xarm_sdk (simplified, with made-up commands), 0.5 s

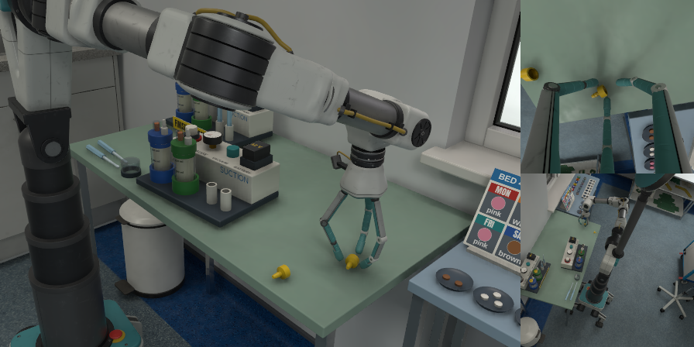R 416 -548 818, 0 0 -100, 82 -58 0, 40, tips 0 -27 199, 23 13 199, -23 13 199. Base. Camera -241 -1096 1394, 55 72 -44, 80 -59 3
arm.set_servo_cartesian([415.7, -547.6, 818.4, 179.8, -0.1, 54.6])
arm.set_gripper_position(195)
arm.move_thumb(0.0, -26.8, 199.0)
arm.move_index(22.6, 13.5, 198.9)
arm.move_middle(-22.8, 12.9, 199.3)
base.move(0.0, 0.0, 0.0)

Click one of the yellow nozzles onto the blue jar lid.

arm.set_servo_cartesian([415.8, -547.6, 818.6, 179.8, -0.1, 54.6])
arm.set_gripper_position(78)
arm.move_thumb(0.0, -18.5, 198.6)
arm.move_index(22.6, 13.5, 199.9)
arm.move_middle(-10.6, 5.9, 194.8)
base.move(0.1, 0.0, 0.0)
